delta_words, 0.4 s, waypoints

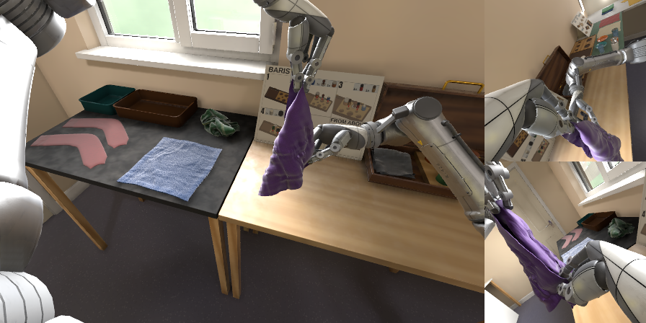R 162 342 396, -70 34 -62, -67 0 75, 0, tips 18 47 133, 26 59 135, 7 56 134, -11 46 60. L 110 162 405, 2 100 -5, -92 0 -38, 0, tips 18 -46 135, 28 -53 135, 4 -52 136, -11 -46 60. Base. Head 17 41. Camera 548, 0 66 75, 100 0 0

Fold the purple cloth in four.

R open 1t501518493i497490496m499491496r500499500 L right 0 tipaway 0t503473489i494513494m502512493r500500500 B500500500
